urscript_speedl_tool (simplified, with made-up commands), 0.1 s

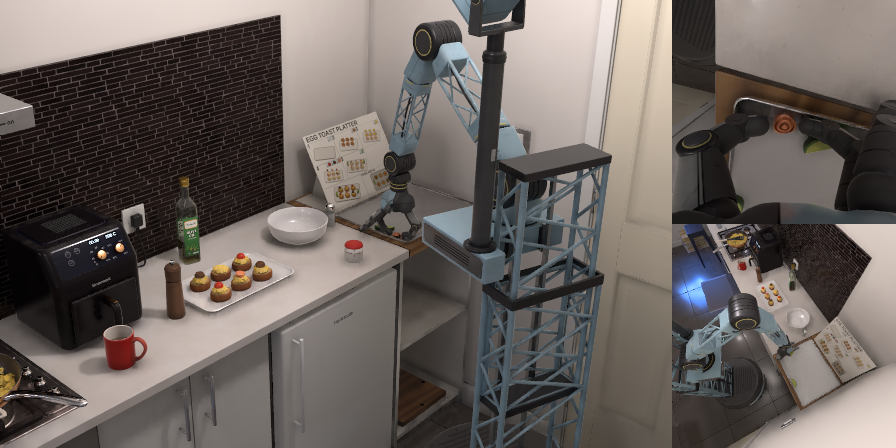R 214 1346 2819, 0 100 1, -87 -1 49, 36, tips 0 -30 158, 30 122 159, 0 28 160, -30 125 157. Camera 1354, 0 42 91, 100 0 0

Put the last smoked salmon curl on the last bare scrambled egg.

speedl(in_tool([0.000, 0.000, 0.000, 0.00, 0.00, 0.00]), a=5)
rq_move(198)
set_thumb([0.000, 0.018, -0.002])
set_index([0.000, -0.005, 0.014])
set_middle([0.000, -0.021, -0.002])
set_ring([0.000, 0.000, 0.000])
